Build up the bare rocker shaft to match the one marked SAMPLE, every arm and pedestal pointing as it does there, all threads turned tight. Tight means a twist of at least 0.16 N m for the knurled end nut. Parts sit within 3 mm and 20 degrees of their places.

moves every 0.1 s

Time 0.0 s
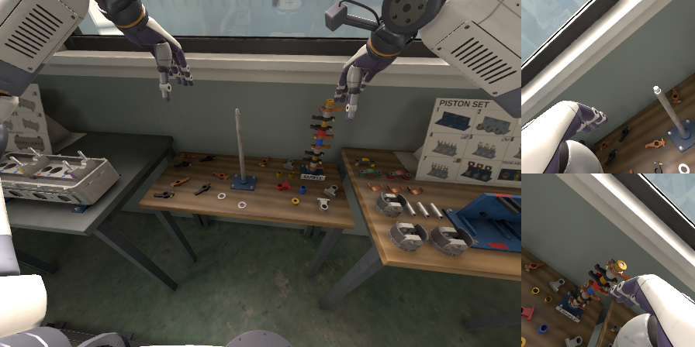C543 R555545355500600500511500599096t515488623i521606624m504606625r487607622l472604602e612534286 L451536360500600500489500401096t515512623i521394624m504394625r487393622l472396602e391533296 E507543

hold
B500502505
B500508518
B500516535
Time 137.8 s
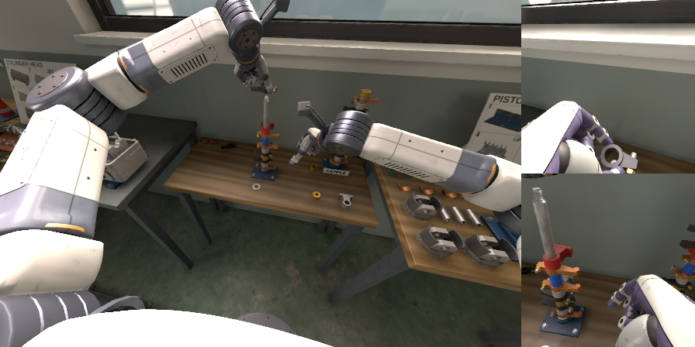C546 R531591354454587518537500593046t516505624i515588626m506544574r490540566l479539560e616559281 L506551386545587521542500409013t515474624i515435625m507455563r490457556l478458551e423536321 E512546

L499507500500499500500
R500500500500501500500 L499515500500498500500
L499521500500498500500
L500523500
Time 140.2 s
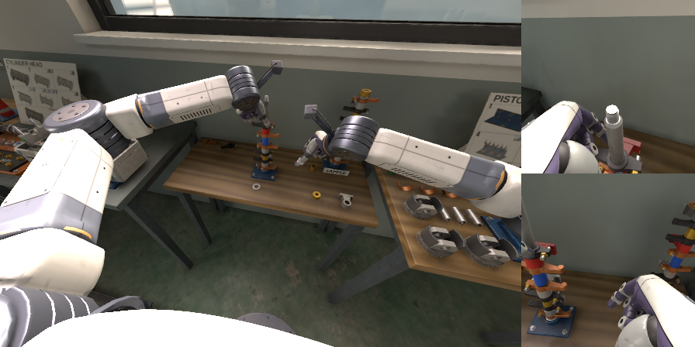C546 R536592354455587522544500590046t516505624i515588626m506544574r490540566l479539560e618560278 L505580386545587522544500410025t515481624i515425626m506456574r490459565l479461558e418550321 E512546

R553522488500516500500e526508470 L479482487i500501500l500500501
R557526486500518500500e527507466 L481486480t501495500i501506499
R557528486500518500500 L488490472t500498500i500502500
R556529485500517500500 L499492460499501500500t500494499i500506499m500500499
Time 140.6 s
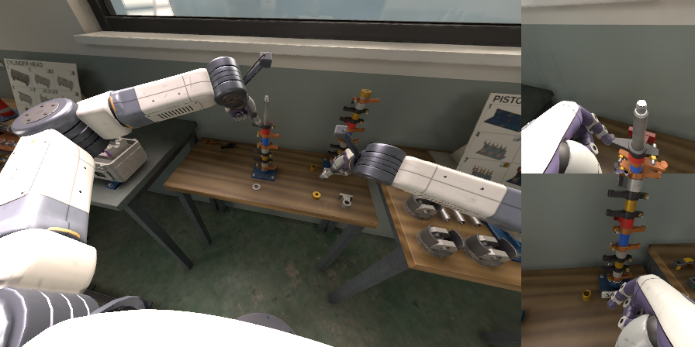C546 R562604348462586533566500575046t516505624i515588626m506544574r490540566l479539560e629564265 L498573376545586523544500410021t515478624i515429625m506456574r490459565l479461559e410548317 E512546

R554528486500516500500 L509494452499502500500t500501500i500499500m500500501e496493497
R545524488500514500500 L518498451500503501500i500498500m500500501e505493502
R532517491500510500500 L525505458500503501500e514496507
R517509496500505499500 L534515473499504500500e524502512
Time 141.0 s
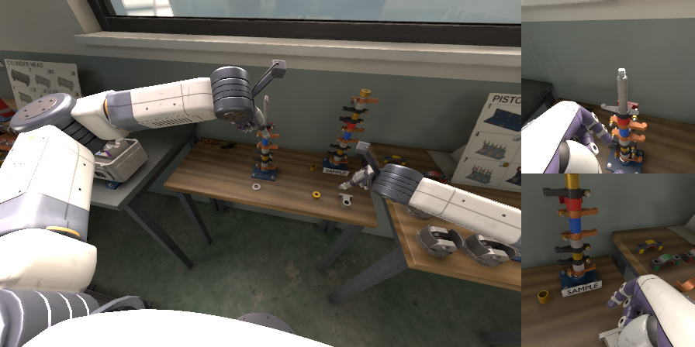C546 R579613344468586540578500562046t516505624i515588626m506544574r490540566l479539560e635568253 L506573357546586521541501409022t515479624i515428625m506456575r490459565l479461559e411546318 E512546

R506504500499502499500 L540523486499505500500e531505514
R501501501 L545530499499505500500
L545533509500505500500
L543535515500505500500
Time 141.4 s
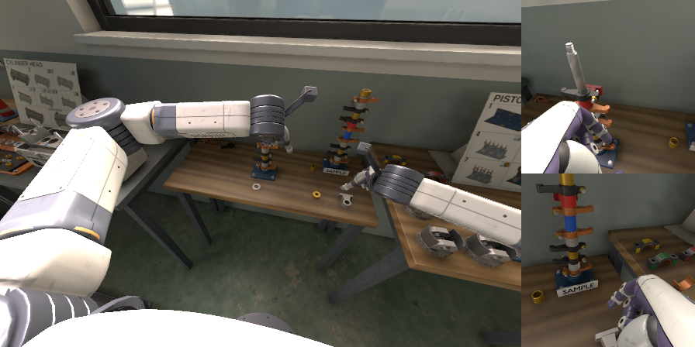C546 R580613344469587539579500561046t516505624i515588626m506544574r490540566l479539560e635568253 L524586357547587517534500406022t515479624i515427625m506456575r490459565l479461559e425550324 E512546

L539535518500504500500
L535535521500503500500e531516506
L532533523501503499500
L529532524501503499500
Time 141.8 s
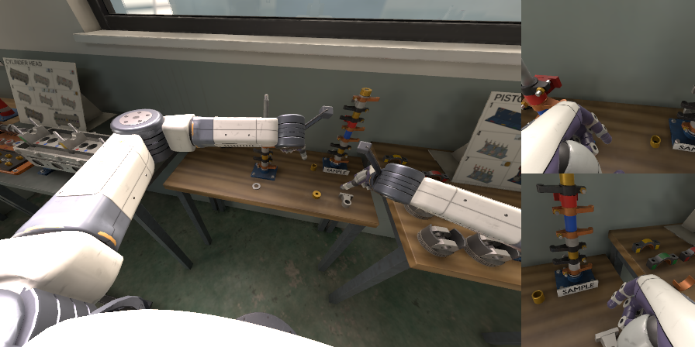C546 R579613344470587539579500561046t516505624i515588626m506544574r490540566l479539560e635567253 L539599366548587515529500404022t515479624i515427625m506456575r490459565l479461559e439556326 E512546

L527531523500503500500
L525530523500503500500
L524529523501503499500e527513499
L523529523501503499500
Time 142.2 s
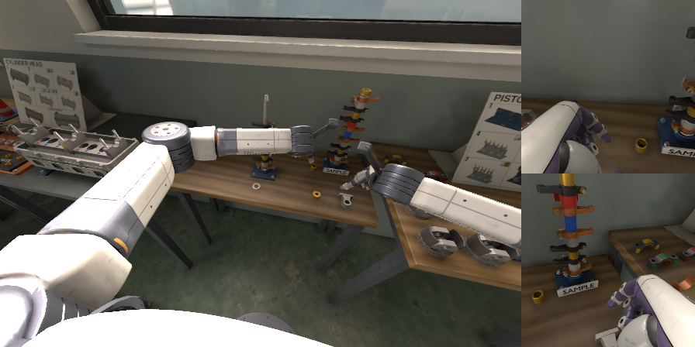C546 R579613344469587539579500561046t516505624i515588626m506544574r490540566l479539560e635568253 L550613375548587512525500403022t515479624i515427625m506456575r490459565l479461559e450564326 E512546

L522527523
L520527522500502500500
L520526521
L518526520501502500500
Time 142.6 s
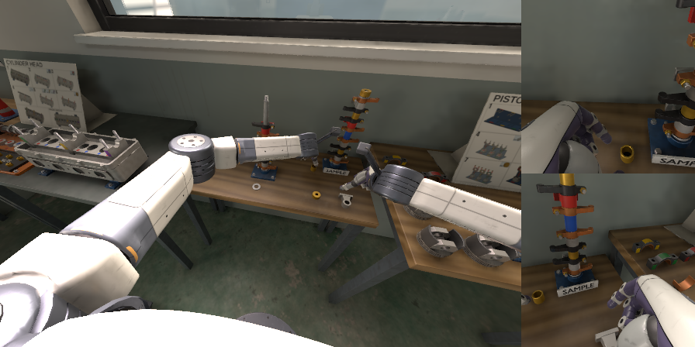C546 R579613344469587539579500561046t516505624i515588626m506544574r490540566l479539560e635568253 L557623383548587510522499403022t515479624i515427625m506456575r490459565l479461559e462570324 E512546

L516524518501502500500
L512523516
L509521511
L504513506
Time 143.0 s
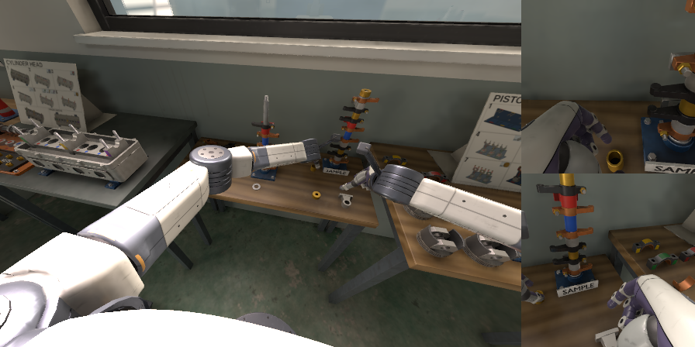C546 R579613344469587539579500561046t516505624i515588626m506544574r490540566l479539560e635568253 L563633390548587510520500402022t515479624i515427625m506456575r490459565l479461559e473576321 E512546

Le503499499
hold
hold
L501507504500501500500
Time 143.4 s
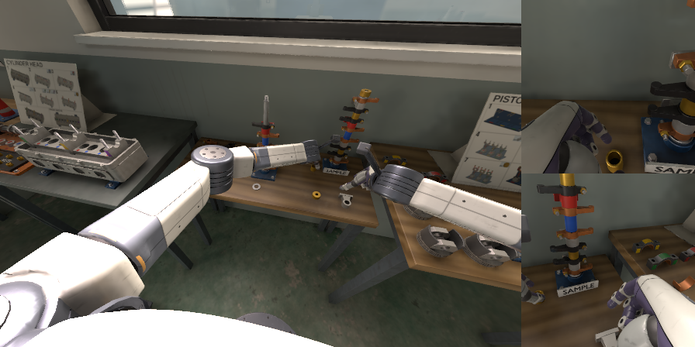C546 R579613344469587539579500561046t516505624i515588626m506544574r490540566l479539560e635568253 L563634390549587510521500402022t515479624i515427625m506456575r490459565l479461559e474575321 E512546

R500500500 L501515507
L501519506
L500516503t500496500i500504500
L500511500
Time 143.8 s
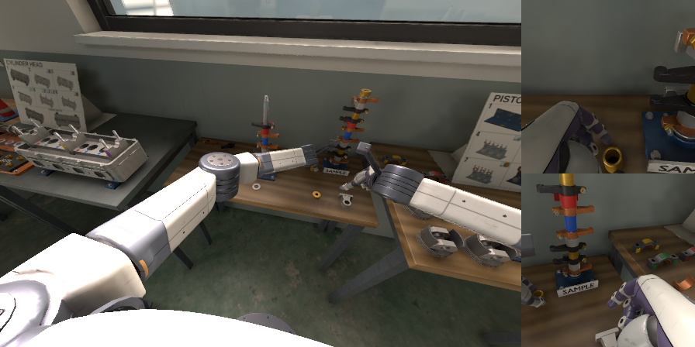C546 R579613344469587539579500561046t516505624i515588626m506544574r490540566l479539560e635568253 L563641392549587510520500402019t515477624i515429625m506456575r490459565l479461559e477579318 E512546

L500505500t500496500i500504500
L500502500t500497500i500504500
Lt500497500i500504500
L500500500t500497500i500504500
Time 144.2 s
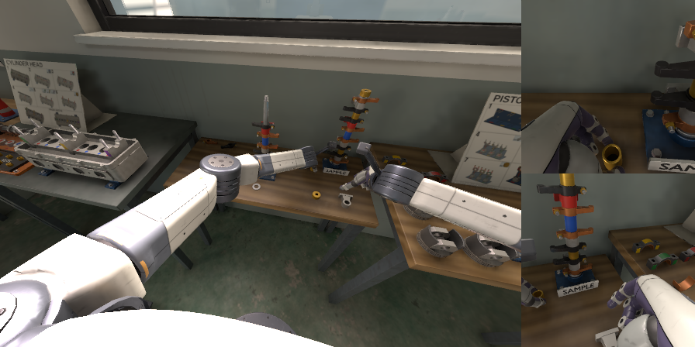C546 R579613344469587539579500561046t516505624i515588626m506544574r490540566l479539560e635568253 L564642392549587510520500402013t516473624i515434625m507456575r490459565l479461559e478580318 E512546

Lt500497500i500504500
Lt500501500i499500500
Lt500496499i501505499m500500499
Lt500490497i501510497m500500497r500500497l500500497
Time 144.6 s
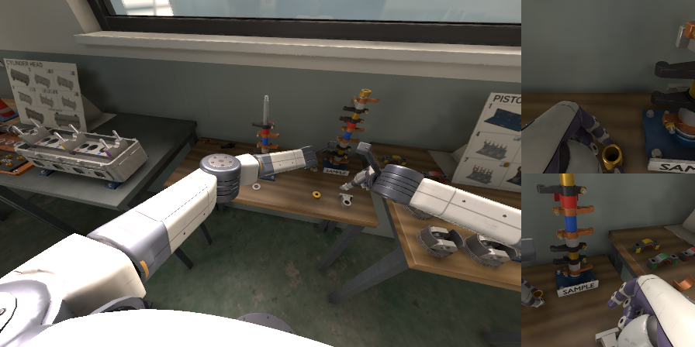C546 R579613344469587539579500561046t516505624i515588626m506544574r490540566l479539560e635568253 L564642392549587510520500402012t515473624i516436625m507456574r490459565l479461559e478580318 E512546

L500499500t501486497i502513496l501500497
L500491500t501487497m500500497r500500497
L498481499t502487497i502513496m500500497r500500497l501499498
L491470497m500500497l500500498e478483512
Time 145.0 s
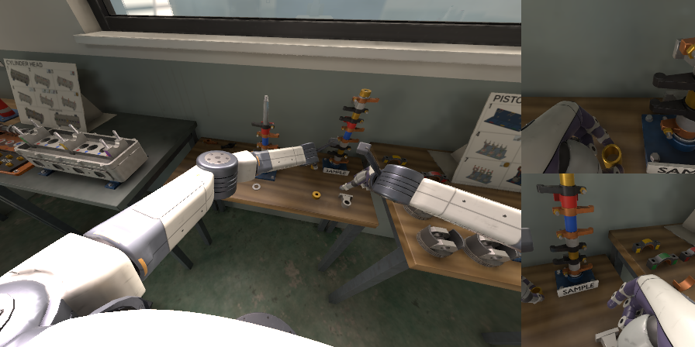C546 R579613344469587539579500561046t516505624i515588626m506544574r490540566l479539560e635568253 L563636392549587510520500402010t515471624i515437625m507456570r491459561l479460555e476578319 E512546

L484462494m500500497r499500497l500500498e467478515
L479453489m500500497r499500497l500500498e461474516
L478446486e460472513
L478441485m500500497r500499498l500499498e462469510
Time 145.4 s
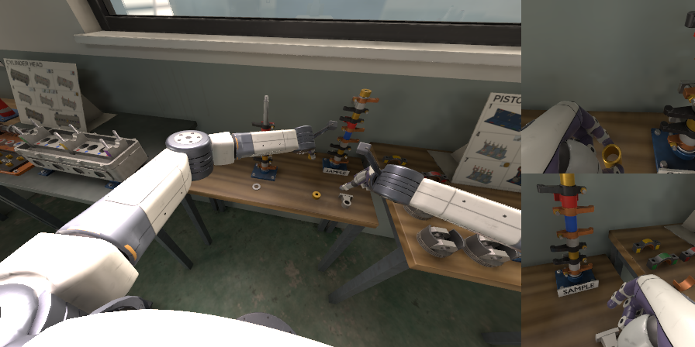C546 R579613344469587539579500561046t516505624i515588626m506544574r490540566l479539560e635568252 L555616387549587511520501402010t515471624i515437625m507456567r490459558l479460553e461568325 E512546

L479440484e467467507
L480441484499500500500m500500497r500499498e470468504
L480442485m500499498r500499499l500499499e474470502
L480442485e477470500
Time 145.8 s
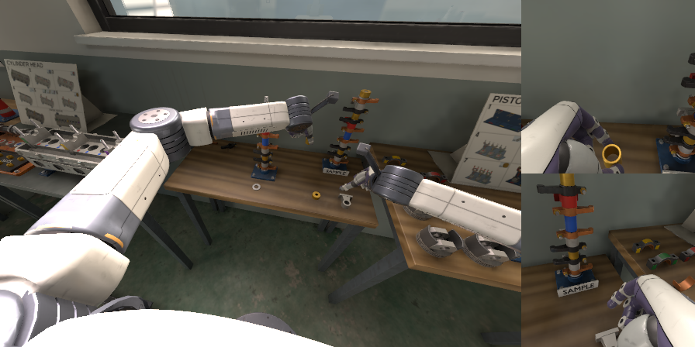C546 R579614344469587539579500561046t516505624i515588626m506544574r490540566l479539560e635568253 L546592380549587510520500402010t515471624i515437625m507455563r490458557l478459551e449556327 E512546

L479441486e476470498
L478444488e479473497
L475444490r500499499e477472495
L471448494e477475494
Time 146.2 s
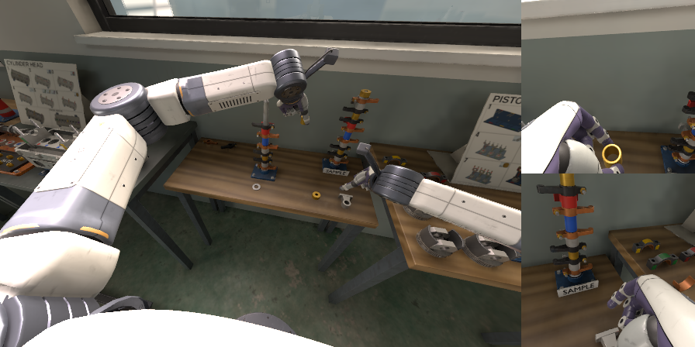C546 R579614344469587539579500561046t516505624i515588626m506544574r490540566l479539560e635568253 L538571376549587510520500402010t515471624i515437625m507455563r490458556l478458551e439544326 E512546

L467451499e473479492
L463459505e473484492
L459467511e471488491
L457477517
